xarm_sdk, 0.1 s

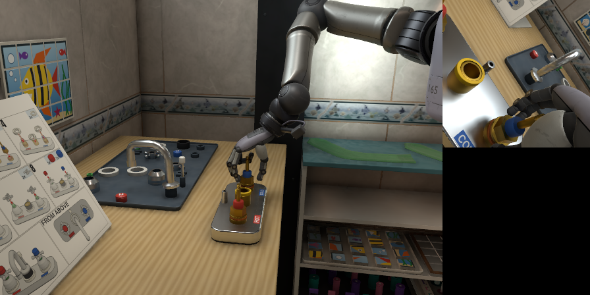R 451 -163 59, -1 1 -100, 99 -11 -1, 37, tips 13 15 105, 20 64 105, 5 65 105, -8 34 55. Base. Camera 622 707 396, -12 -95 -29, -99 12 1
arm.set_servo_cartesian([450.9, -163.4, 59.3, -179.6, -0.3, 83.5])
arm.set_gripper_position(385)
arm.move_thumb(13.0, 15.3, 104.5)
arm.move_index(19.9, 64.4, 105.4)
arm.move_middle(5.5, 64.5, 104.8)
arm.move_ring(-8.2, 33.5, 55.2)
base.move(0.0, 0.0, 0.0)

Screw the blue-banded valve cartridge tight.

arm.set_servo_cartesian([454.6, -165.6, 58.6, -180.0, -0.2, 104.9])
arm.set_gripper_position(307)
arm.move_thumb(13.0, 21.7, 103.5)
arm.move_index(19.9, 60.2, 104.9)
arm.move_middle(5.5, 61.3, 104.3)
arm.move_ring(-8.2, 33.6, 55.0)
